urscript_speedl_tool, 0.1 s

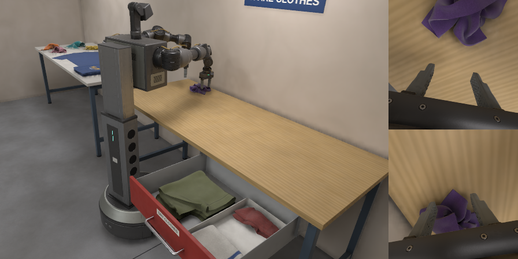R 118 718 2259, -3 99 11, -79 4 -61, 61. L -45 660 2364, 0 100 0, -2 0 -100, 66. Base. Camera 968, 2 44 90, 100 -4 0

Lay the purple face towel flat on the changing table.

speedl(in_tool([-0.025, 0.008, 0.066, -0.16, -0.11, 0.45]), a=5) # right
rq_move(107) # right
speedl(in_tool([0.000, 0.000, 0.000, 0.00, 0.00, 0.00]), a=5) # left
rq_move(102) # left
set_base([0.000, 0.000, 0.00])
